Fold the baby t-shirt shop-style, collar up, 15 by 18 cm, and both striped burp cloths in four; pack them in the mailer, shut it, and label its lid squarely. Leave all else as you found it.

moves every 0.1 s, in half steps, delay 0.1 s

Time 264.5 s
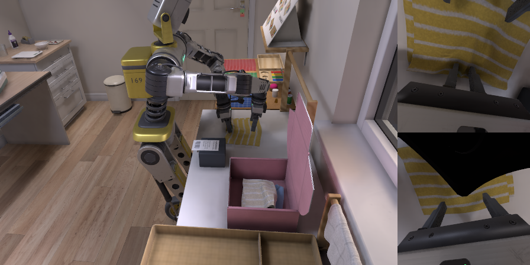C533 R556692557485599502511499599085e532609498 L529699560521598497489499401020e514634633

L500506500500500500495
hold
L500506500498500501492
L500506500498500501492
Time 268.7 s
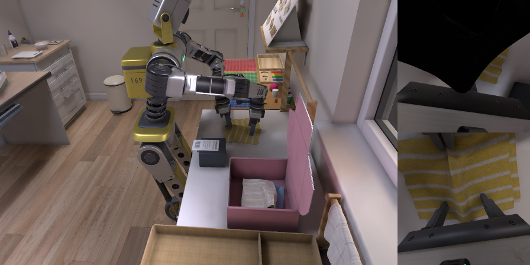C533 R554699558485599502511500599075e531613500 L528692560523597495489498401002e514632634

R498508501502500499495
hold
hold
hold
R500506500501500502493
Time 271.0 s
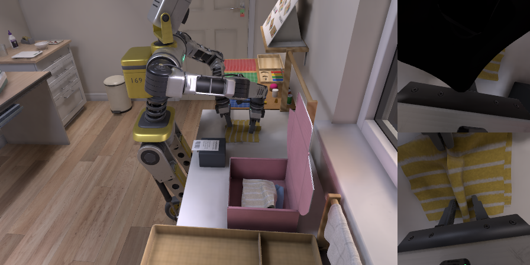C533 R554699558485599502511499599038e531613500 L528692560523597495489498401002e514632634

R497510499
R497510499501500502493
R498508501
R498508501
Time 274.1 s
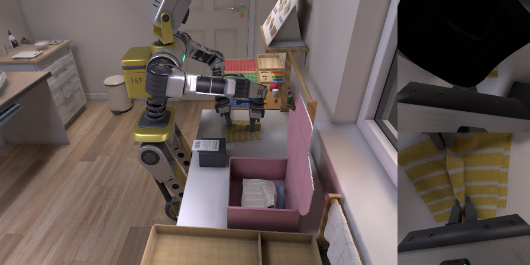C533 R554699558485599503510499599009e531613499 L528691560523597496490498401002e515632634

R502476499 L503478501502500499500
R504474498498498501500 L502474499504498498500
R503472496 L503472496
R503472496 L504474498
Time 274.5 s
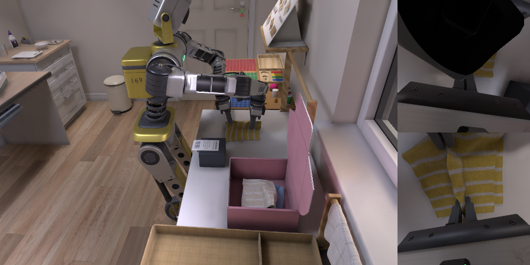C533 R554694557484599502510500600009e532610499 L529686560524597498491500400002e516631633

R504472496500504500500 L504474498500504500500
R504474496 L504474498
R504474496500504500500 L504474498500504500500e513482496
R504474494 L504474496
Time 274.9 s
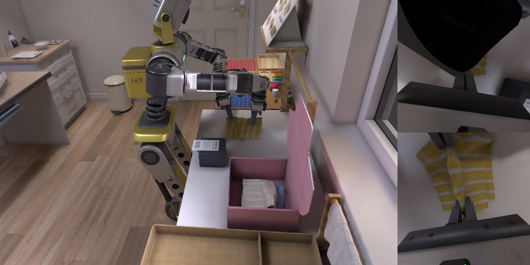C533 R555688557484599502511500599009e533607496 L530680559524597498489500401002e518629633

R505474493501504502500 L506474495500504500500
R505474493 L506474495
R505478493500502500500 L505478497501502502500
R505480493500502500500 L505480497500502500500
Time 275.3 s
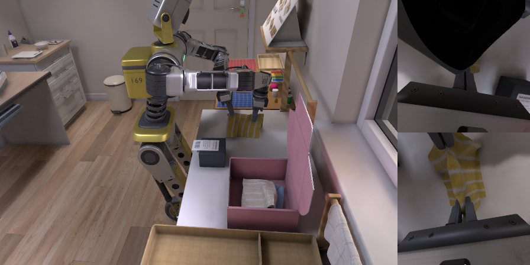C533 R556682555484599502514500599009e534603494 L531674558524597497487500401002e521625632

R504484494500502500500 L504486496500502500500
R501490497500502500500 L503490496500502500500
R501496497
hold
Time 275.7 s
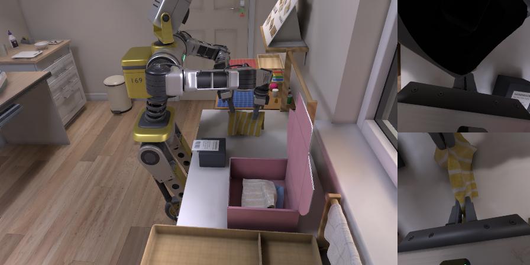C533 R557679554484599503515500599009e535601492 L532671557524597497485500401002e522624631

hold
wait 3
R502492495500504500500 L502492499500504500500
R504482489500508500500 L504482496500508500500
R504470480500512500500 L508470489500512500500
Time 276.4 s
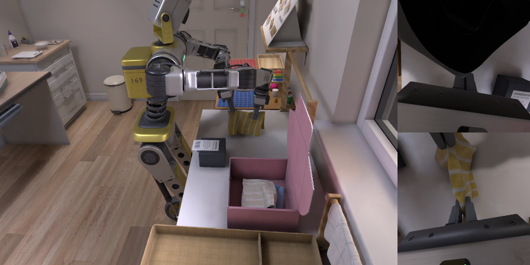C533 R557678553484599503516500599009e535600491 L532670557524597496484500401002e522624631

R503462474500516500500 L509464487500518500500
R505456466500520500500 L509458482500522500500
R503454461500524500500 L508454480500522500500
R502454459500524500500 L509454478500524500500
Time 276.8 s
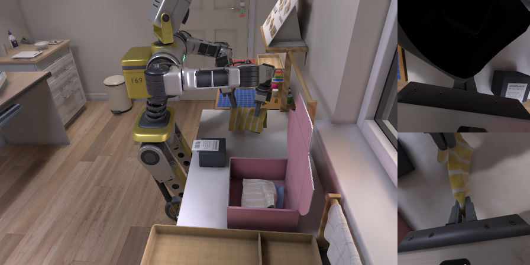C533 R558670548485599505528500596009e536594483 L534662555524597493472500404002e525620630

R501456457500524500500 L509458478500524500500
R499462458500524500500 L508464476500524500500
R496468457500524500500 L506468477501524502500
R494472456498524501500e490468458 L504472476500524500500
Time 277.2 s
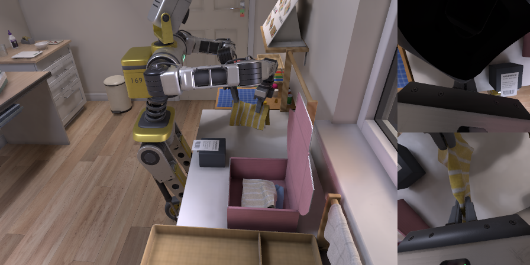C533 R558661538486599508545499589009e535587471 L536653550522597489455500411002e529615626

R494476456498524501500 L503476474500524500500
R489478456500522500500 L500480473498524501500
R486480454500524500500 L501480470500524500500
R486482454500524500500 L500482469500524500500
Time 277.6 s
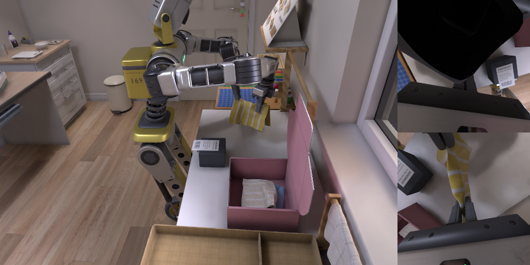C533 R557655529488599510561500579009e533581461 L536647544519597485439500421002e533612622

R483484453500524500500 L500484469500524500500e513484473
R480486452500524500500 L497486468500524500500e513482473
R480486452500524500500 L495486464500524500500e513488473
R480490452500524500500 L495490464500524500500
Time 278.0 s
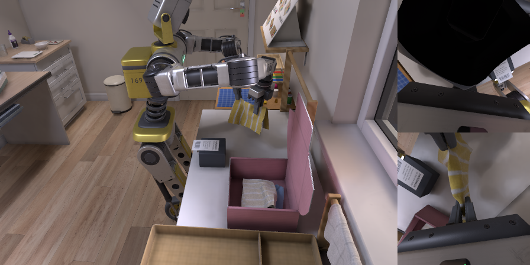C533 R552651517491599512576499565008e526577446 L536643536516597482424500435002e536608614

R479494450498522501500 L495494464500524500500
R478496448499522503500 L495496462500524500500
R479498450500522500500 L494498461500522500500
R478500448500522500500 L491500460498522501500
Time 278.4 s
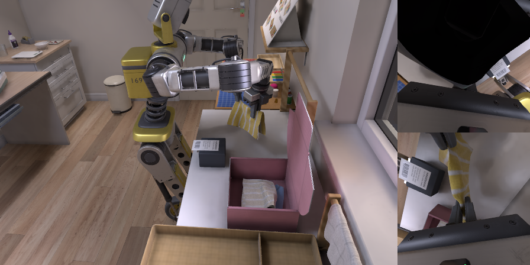C533 R548650507492599513585500552008e521576438 L535642529512597480415500448002e538608609

R476500447500520500500 L490500458497522499500
R474500448500520500500 L491500455499520498500
R474500448498520501500 L493500454500520500500
R473500446498520501490e450500458 L490500454500522500500
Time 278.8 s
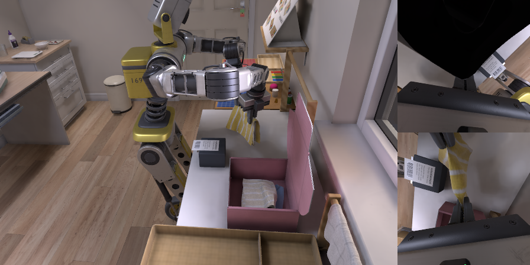C533 R542650494495599515593499536003e508577424 L533642518509597477407500464002e540607598

R473500446500520500500e446504460 L489500452500522500500
R474500453500520500500e447508462 L491500455500518500500
R477500458500518500500 L494500461500516500500
R484500468498512501500 L495498471500512500500
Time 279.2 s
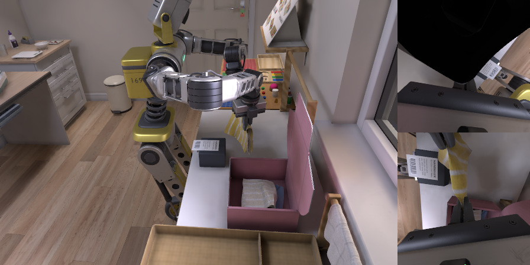C533 R537650484497599515597499523003e499578418 L531642509505597477403500477002e540607591

R489500479498508501500 L495498480500508500500
R493500490 L497500490
hold
hold
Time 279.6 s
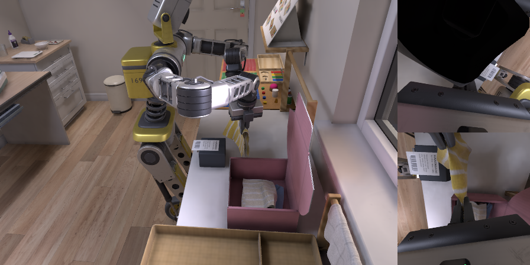C533 R534649479498599515599500516003e493579414 L530642504504597477401500484002e540606586

L500500500
hold
B500500496
B500500483
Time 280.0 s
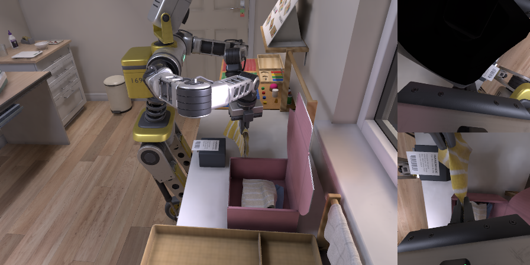C533 R534649479498599515599500516003e494579414 L530642504504597476401500484002e540606586

B500500465
R498500496502502499500 L499500498500502500500 B500500451
B500500444
L499500498 B500500444
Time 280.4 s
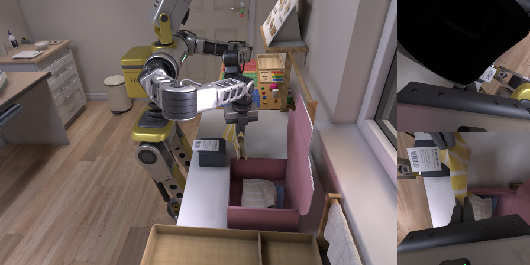C533 R527650470500599515600500504003e475580409 L526642495501597476400500496002e546606573

B500500452
B500500468
B500500487
R504500503 L502500504
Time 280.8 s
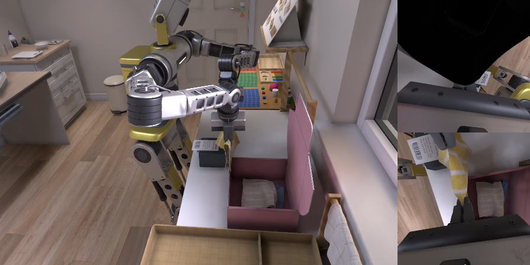C533 R518649461502599516600499492003e462580407 L520642486498597476400500508002e550606563

hold
R500500500
hold
hold
